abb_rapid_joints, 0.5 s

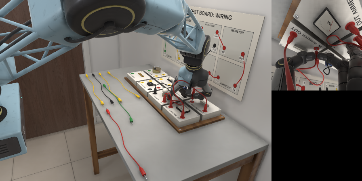R joints 53 59 66 98 124 -41 82, 828 -69 72, 33 25 -91, -60 80 0, 3, tips 0 -15 159, 30 97 176, 0 11 161, -30 95 176. Torso joints 479. Camera 241 -652 503, 42 79 -46, 89 -46 0
MoveAbsJ [53.5,59.2,65.8,98.4,123.6,-40.5,82.3], vmax, fine, tool0;
g_MoveTo 3.3;
Set_thumb [0.0,-15.4,158.7];
Set_index [30.3,96.7,175.6];
Set_middle [0.0,11.2,161.2];
Set_ring [-30.3,95.1,175.7];
Set_torso [478.9];

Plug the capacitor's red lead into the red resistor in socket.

MoveAbsJ [54.7,64.4,68.8,94.5,129.2,-45.6,77.4], vmax, fine, tool0;
g_MoveTo 0.0;
Set_thumb [0.0,3.5,146.6];
Set_index [30.3,95.0,176.6];
Set_middle [0.0,-17.7,140.3];
Set_ring [-30.3,95.0,175.8];
